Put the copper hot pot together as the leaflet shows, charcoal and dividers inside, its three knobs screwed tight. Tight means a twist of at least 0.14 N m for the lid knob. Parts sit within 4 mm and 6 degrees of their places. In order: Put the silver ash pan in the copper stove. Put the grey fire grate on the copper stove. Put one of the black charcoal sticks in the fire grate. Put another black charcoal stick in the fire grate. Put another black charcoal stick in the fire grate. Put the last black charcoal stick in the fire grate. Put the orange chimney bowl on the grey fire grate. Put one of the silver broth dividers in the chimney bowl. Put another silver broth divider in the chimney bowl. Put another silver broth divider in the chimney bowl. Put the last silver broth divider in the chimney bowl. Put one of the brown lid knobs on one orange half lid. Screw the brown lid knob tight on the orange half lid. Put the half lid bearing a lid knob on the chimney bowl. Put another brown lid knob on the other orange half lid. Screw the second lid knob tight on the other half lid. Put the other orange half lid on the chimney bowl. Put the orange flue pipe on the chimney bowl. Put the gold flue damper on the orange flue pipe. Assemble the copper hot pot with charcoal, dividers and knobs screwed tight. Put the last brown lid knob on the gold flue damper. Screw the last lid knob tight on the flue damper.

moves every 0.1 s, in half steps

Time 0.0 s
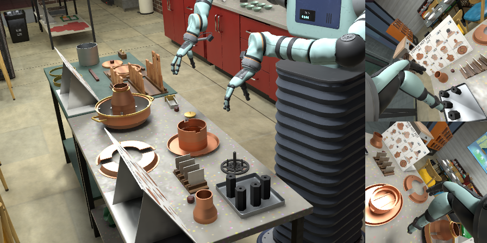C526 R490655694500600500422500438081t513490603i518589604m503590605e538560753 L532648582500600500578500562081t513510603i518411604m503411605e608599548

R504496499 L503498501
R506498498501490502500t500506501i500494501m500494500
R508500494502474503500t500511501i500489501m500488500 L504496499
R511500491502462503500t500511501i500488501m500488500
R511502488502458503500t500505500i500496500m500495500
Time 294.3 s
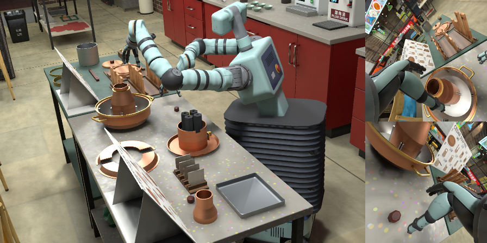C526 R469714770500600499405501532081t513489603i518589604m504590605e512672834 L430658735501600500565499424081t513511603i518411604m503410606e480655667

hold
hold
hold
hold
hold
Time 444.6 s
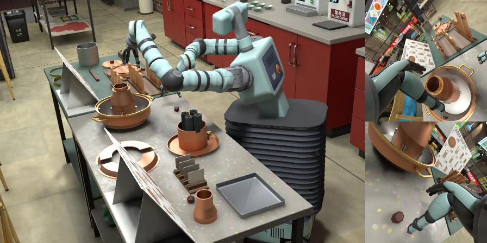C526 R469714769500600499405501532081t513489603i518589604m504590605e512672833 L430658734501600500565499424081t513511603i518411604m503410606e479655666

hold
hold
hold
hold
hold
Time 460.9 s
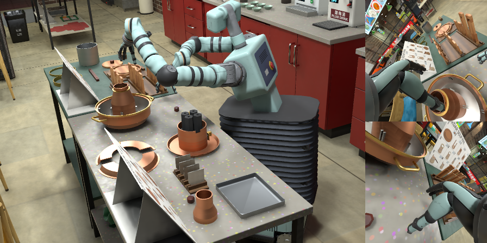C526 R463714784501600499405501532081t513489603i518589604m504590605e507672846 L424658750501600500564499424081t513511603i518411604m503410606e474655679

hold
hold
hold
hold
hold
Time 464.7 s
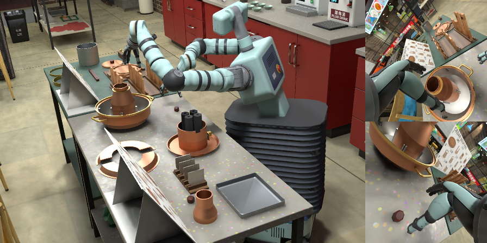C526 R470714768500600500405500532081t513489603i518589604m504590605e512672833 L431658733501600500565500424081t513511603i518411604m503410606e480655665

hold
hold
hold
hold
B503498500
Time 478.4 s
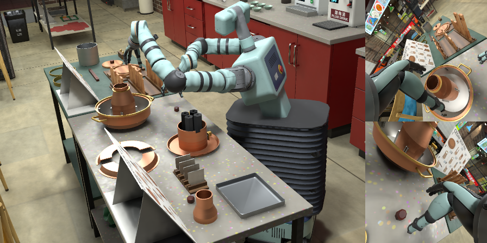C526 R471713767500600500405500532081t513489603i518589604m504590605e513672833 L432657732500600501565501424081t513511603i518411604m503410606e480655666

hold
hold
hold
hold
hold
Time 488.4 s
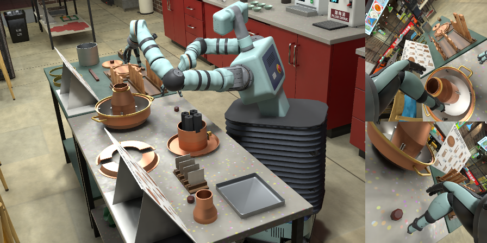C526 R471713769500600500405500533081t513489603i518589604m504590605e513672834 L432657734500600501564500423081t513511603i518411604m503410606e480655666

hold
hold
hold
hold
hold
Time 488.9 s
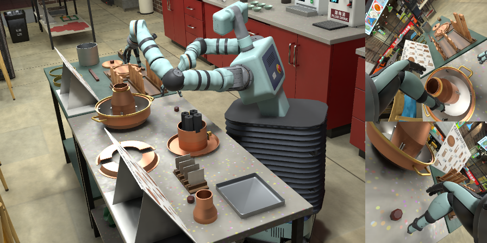C526 R470714769500600500406500533081t513489603i518589604m504590605e513672834 L432657735501600501564500423081t513511603i518411604m503410606e480655667

hold
hold
B506494500
B517485501
B524478502
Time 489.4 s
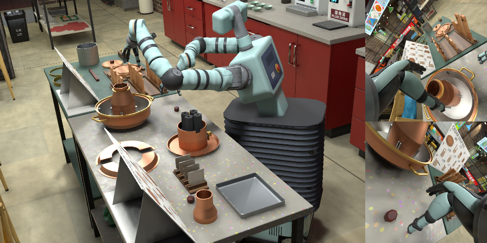C526 R468713774500600500405500533081t513489603i518589604m504590605e511672838 L429657739500600501564501423081t513511603i518411604m503410606e478655671

B524478501
B518484500
hold
hold
hold
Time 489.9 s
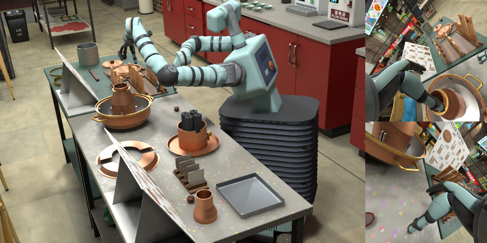C526 R465713782500600500405500532081t513489603i518589604m504590605e507671847 L426657747500600501564501423081t513511603i518411604m503410606e474655679

hold
hold
hold
hold
hold
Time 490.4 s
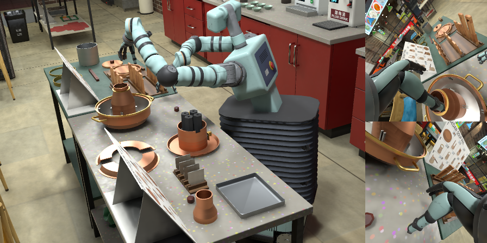C526 R464714783500600500405500533081t513489603i518589604m504590605e507672847 L425658748501600500564500423081t513511603i518411604m503410606e474655679

hold
hold
hold
hold
hold
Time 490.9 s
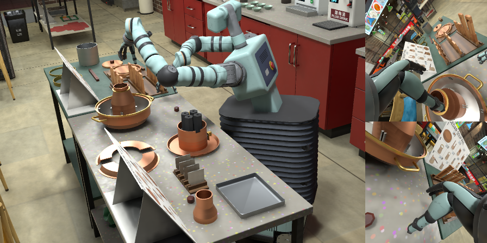C526 R464714782500600500405500533081t513489603i518589604m504590605e507672847 L425658747501600500564500423081t513511603i518411604m503410606e474655679

hold
hold
hold
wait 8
B497503500
B489511501
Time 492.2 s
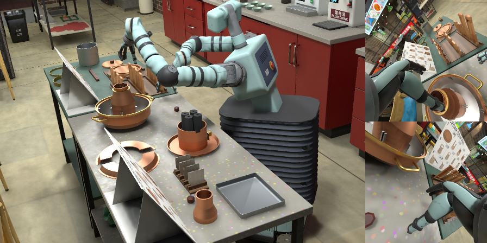C526 R464714782500600500405500532081t513489603i518589604m504590605e507672846 L425658747501600500564500423081t513511603i518411604m503410606e474655679

B480520503
B476524503
B480520502
B490511502
hold
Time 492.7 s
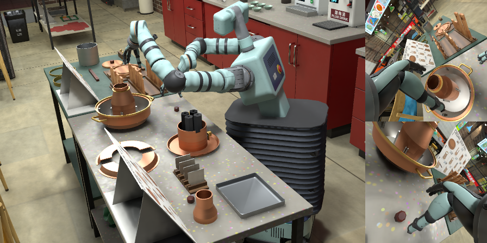C526 R470713766500600501405499532081t513489603i518589604m504590605e511672833 L432657730500600502565501424081t513511603i518411604m503410606e480655665

hold
hold
hold
hold
hold
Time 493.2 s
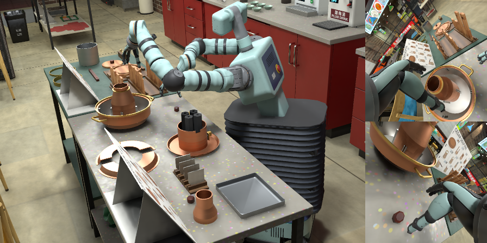C526 R469713767500600500405500531081t513489603i518589604m504590605e511672833 L431657732500600501565500424081t513511603i518411604m503410606e480655665

hold
hold
hold
hold
hold
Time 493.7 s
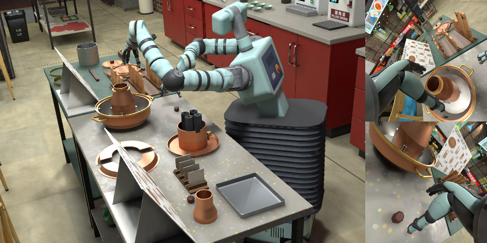C526 R469714768500600500405500532081t513489603i518589604m504590605e511672833 L431658733501600501565500424081t513511603i518411604m503410606e480655665

hold
B501499500
B507492499
B517482498
B523476498
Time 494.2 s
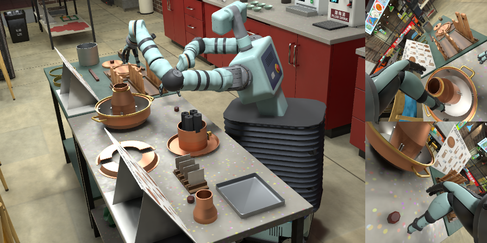C526 R468713772500600501405500532081t513489603i518589604m504590605e510672838 L430657736500600501565501424081t513511603i518411604m503410606e478655671

B521478498
B513487498
hold
hold
hold
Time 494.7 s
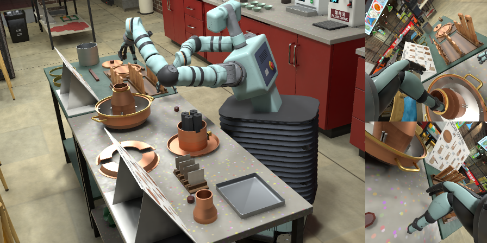C526 R465713781500600500405500532081t513489603i518589604m504590605e507671846 L426657746500600501564500424081t513511603i518411604m503410606e475655678

hold
hold
hold
hold
hold
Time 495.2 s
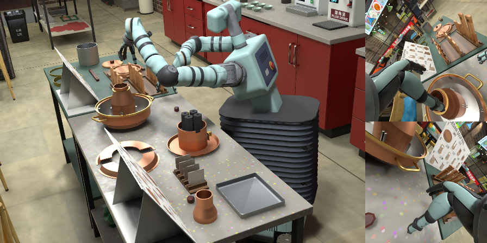C526 R464714782500600500405500532081t513489603i518589604m504590605e507672846 L426658747501600500564500423081t513511603i518411604m503410606e474655679

hold
hold
hold
hold
hold
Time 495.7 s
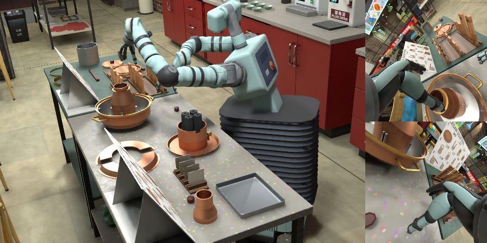C526 R464714782500600500405500532081t513489603i518589604m504590605e507672846 L426658747501600500564500424081t513511603i518411604m503410606e474655679

hold
hold
hold
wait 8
B497503500
B489511500
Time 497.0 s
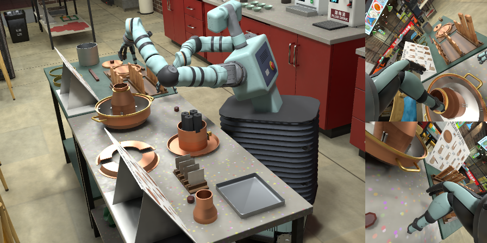C526 R464714781500600500405500532081t513489603i518589604m504590605e507672846 L426658747501600500564500424081t513511603i518411604m503410606e475655678

B480520500
B476524500
B480520501
hold
hold
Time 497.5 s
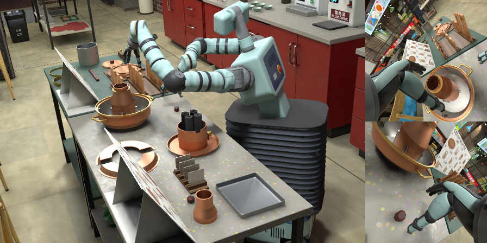C526 R470713766500600501405499532081t513489603i518589604m504590605e512672833 L432657731500600502565501424081t513511603i518411604m503410606e480655666

hold
hold
hold
hold
hold
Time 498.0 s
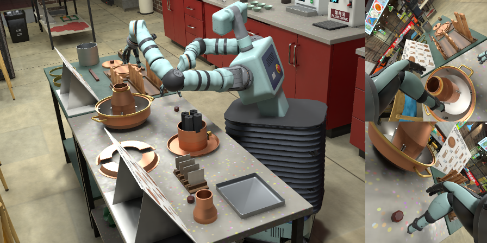C526 R470713768500600500405500532081t513489603i518589604m504590605e512672833 L431657733500600501565500424081t513511603i518411604m503410606e480655666

hold
hold
hold
hold
hold
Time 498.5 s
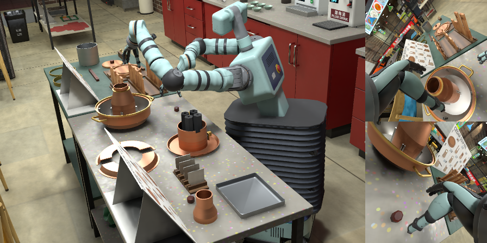C526 R469714769500600500405500532081t513489603i518589604m504590605e512672834 L431657734501600501565500424081t513511603i518411604m503410606e480655666

hold
B502498500
B510491500
B520481500
B525476500
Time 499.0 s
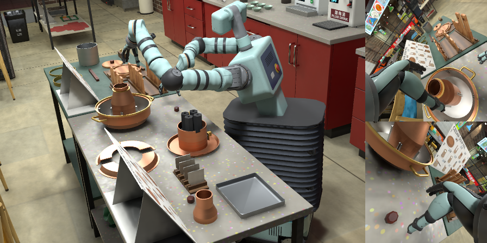C526 R467713773500600501405500532081t513489603i518589604m504590605e509672840 L429657738500600501565501424081t513511603i518411604m503410606e477655672

B522479500
B513488500
hold
hold
hold
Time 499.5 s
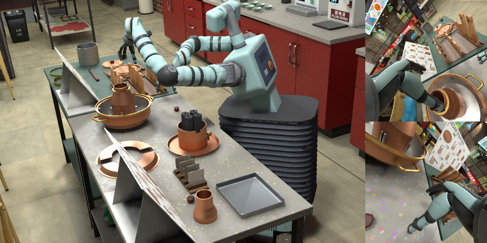C526 R464713781500600500405500532081t513489603i518589604m504590605e506671847 L426657746500600501565501424081t513511603i518411604m503410606e474655679

hold
hold
R501498504
hold
hold
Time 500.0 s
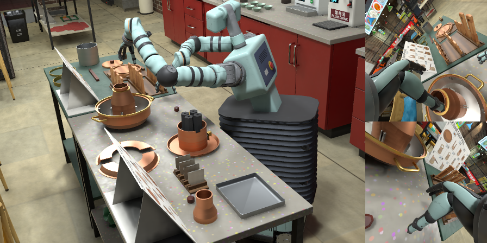C526 R463714782500600500405500532081t513489603i518589604m504590605e506672847 L425658747501600500565500424081t513511603i518411604m503410606e474655679

hold
hold
hold
hold
hold
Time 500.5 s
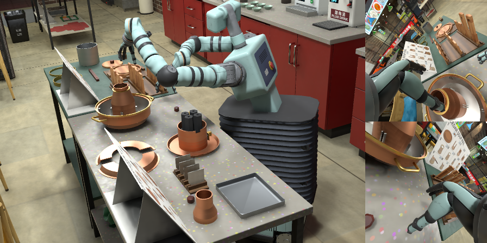C526 R463714782500600500405500532081t513489603i518589604m504590605e506672847 L425658747501600501565500424081t513511603i518411604m503410606e474655679

hold
hold
hold
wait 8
B495504500
B485513500
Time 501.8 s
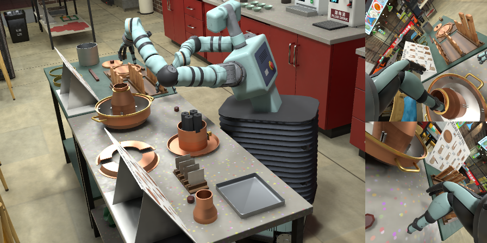C526 R464714782500600499405500532081t513489603i518589604m504590605e506672846 L425658747501600500565500424081t513511603i518411604m503410606e474655678

B476521500
B473523500
B479518500
B490508500
hold
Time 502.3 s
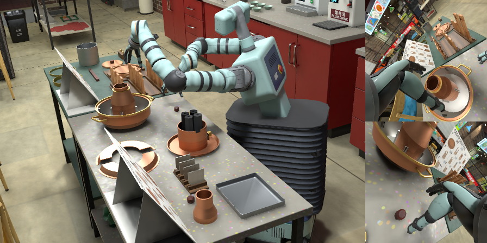C526 R471713767500600501405499532081t513489603i518589604m504590605e513672833 L433657731500600501565501424081t513511603i518411604m503410606e481655666

hold
hold
hold
hold
hold
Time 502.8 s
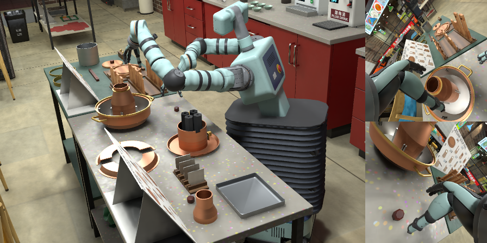C526 R471713768500600500405500532081t513489603i518589604m504590605e513672833 L432657733500600501565500424081t513511603i518411604m503410606e481655666

hold
hold
hold
hold
hold
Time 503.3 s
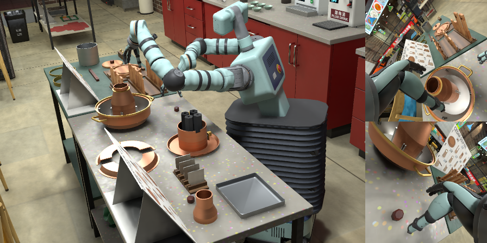C526 R470714769500600500405500532081t513489603i518589604m504590605e513672833 L432657733501600501565500424081t513511603i518411604m503410606e481655666

hold
B502498500
B511490499
B521480499
B525476499
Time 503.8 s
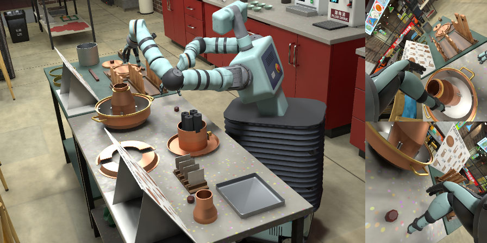C526 R468713774500600501405500532081t513489603i518589604m504590605e510672840 L430657738500600501565501424081t513511603i518411604m503410606e478655673

B522479498
B513488499
hold
L511492481
hold
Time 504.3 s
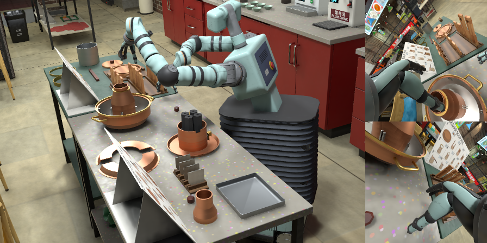C526 R465713782500600500405500532081t513489603i518589604m504590605e507671847 L426657747500600501564501423081t513511603i518411604m503410606e475655679

hold
hold
hold
hold
hold
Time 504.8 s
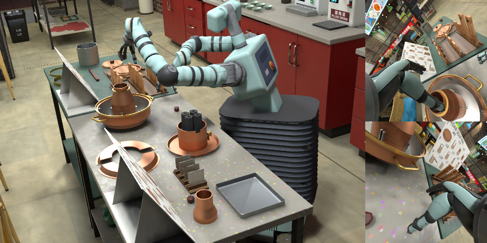C526 R464714783500600500405500533081t513489603i518589604m504590605e507672847 L426658748501600500564500423081t513511603i518411604m503410606e474655680

hold
hold
hold
hold
hold
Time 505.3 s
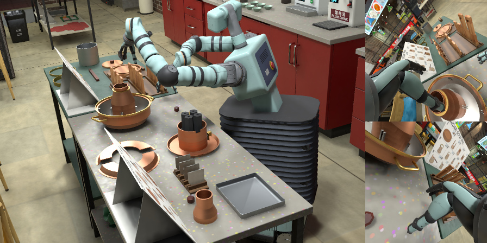C526 R464714783500600500405500533081t513489603i518589604m504590605e507672847 L426658748501600500564500423081t513511603i518411604m503410606e474655680

hold
hold
hold
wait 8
B495505500
B486515501
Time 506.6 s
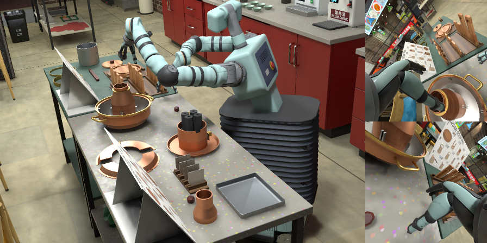C526 R464714783500600500405500533081t513489603i518589604m504590605e507672846 L426658748501600500564500423081t513511603i518411604m503410606e475655679

B478524501
B477526502
B482520502
hold
hold
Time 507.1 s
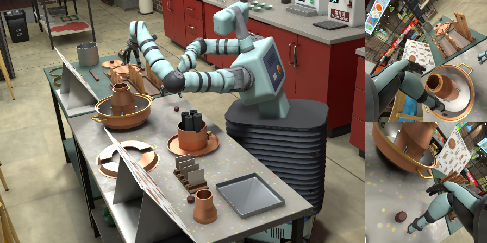C526 R470713766500600501405499532081t513489603i518589604m504590605e512672833 L432657730500600501565501424081t513511603i518411604m503410606e480655665

hold
hold
hold
hold
hold
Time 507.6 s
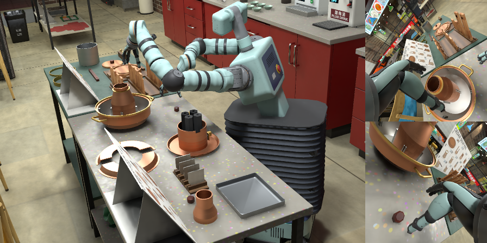C526 R470713767500600500405500532081t513489603i518589604m504590605e512672833 L431657732500600501565500424081t513511603i518411604m503410606e480655665

hold
hold
hold
hold
hold
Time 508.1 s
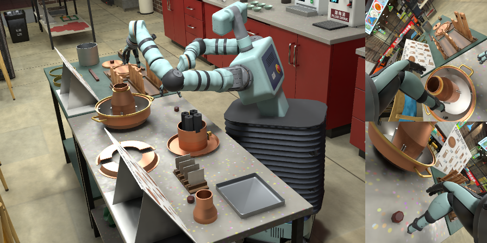C526 R469714768500600500405500532081t513489603i518589604m504590605e512672833 L431657733501600501565500424081t513511603i518411604m503410606e480655665

hold
B502498500
B509490500
B518481500
B523476500
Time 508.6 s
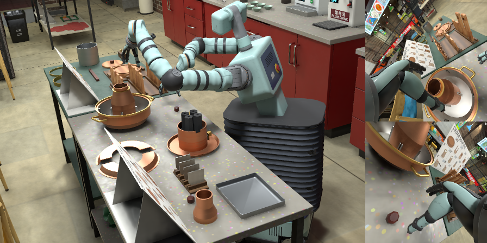C526 R468713773500600500405500532081t513489603i518589604m504590605e510672839 L429657737500600501565501424081t513511603i518411604m503410606e477655671

B521478499
B512487500
hold
hold
hold
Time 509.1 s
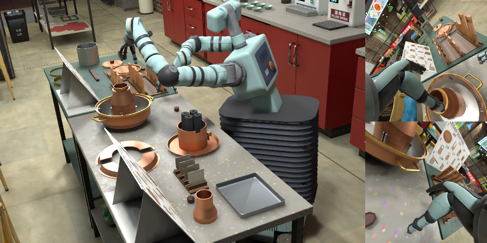C526 R465713781500600500405500532081t513489603i518589604m504590605e506671846 L426657746500600501565501424081t513511603i518411604m503410606e475655678

hold
hold
hold
hold
hold
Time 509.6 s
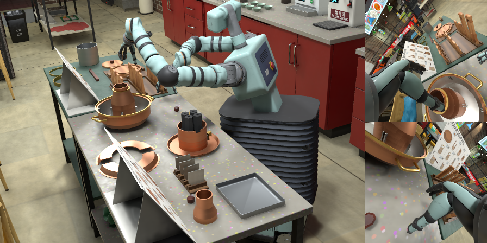C526 R464714782500600500405500532081t513489603i518589604m504590605e507672846 L426658747501600500565500424081t513511603i518411604m503410606e475655679

hold
hold
hold
hold
hold
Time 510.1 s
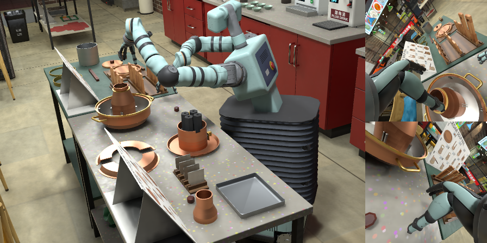C526 R464714782500600500405500532081t513489603i518589604m504590605e507672846 L426658746501600500565500424081t513511603i518411604m503410606e475655679

hold
hold
hold
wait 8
B495505500
B485515499
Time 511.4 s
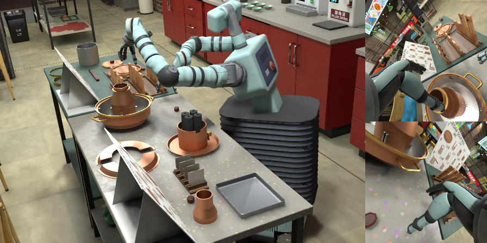C526 R464714781500600499405500532081t513489603i518589604m504590605e507672845 L426658746501600500565500424081t513511603i518411604m503410606e475655677

B477523498
B476525499
B482518500
hold
hold
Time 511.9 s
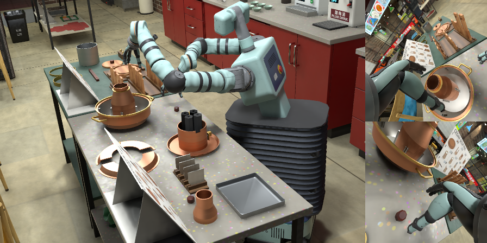C526 R471713766500600501405499532081t513489603i518589604m504590605e513672833 L432657731500600501565501424081t513511603i518411604m503410606e480655666

hold
hold
hold
hold
hold
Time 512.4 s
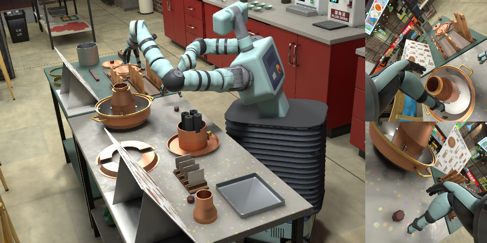C526 R470713768500600500405500532081t513489603i518589604m504590605e512672833 L432657733500600501564500424081t513511603i518411604m503410606e480655665

hold
hold
hold
hold
hold
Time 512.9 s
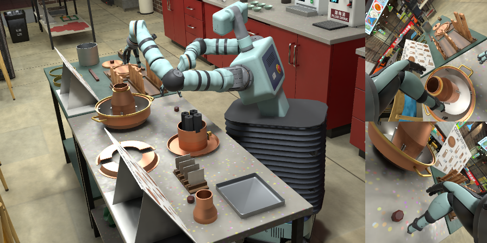C526 R470714768500600500405500532081t513489603i518589604m504590605e512672833 L431657733501600501564500423081t513511603i518411604m503410606e480655666

hold
B504496500
B513488500
B522479500
B526475499
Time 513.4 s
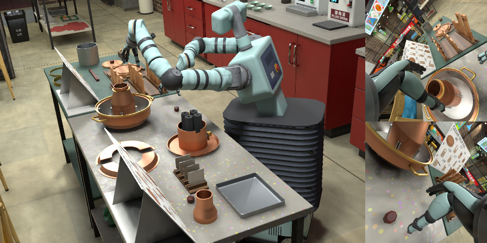C526 R467713774500600500405500532081t513489603i518589604m504590605e510672840 L429657739500600501564501424081t513511603i518411604m503410606e477655673

B522479499
B512489500
hold
hold
hold
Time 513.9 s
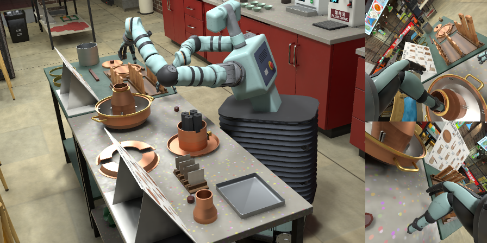C526 R464713782500600500405500532081t513489603i518589604m504590605e506671847 L426657747500600501564501423081t513511603i518411604m503410606e474655679

L497502509
hold
hold
hold
hold
